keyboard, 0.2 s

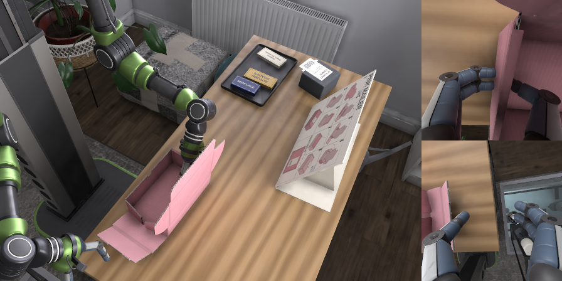R -280 1016 311, 39 91 -14, -53 9 -85, 79, tips 0 -49 146, 12 47 147, -12 48 147. L -18 1083 683, 9 99 -6, -55 0 -83, 5, tips 0 20 130, 12 -1 127, -12 -1 127. Base. Camera 1900, 3 80 60, 100 -3 0

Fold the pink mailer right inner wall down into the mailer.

R> d1 f24 w2 L> x5
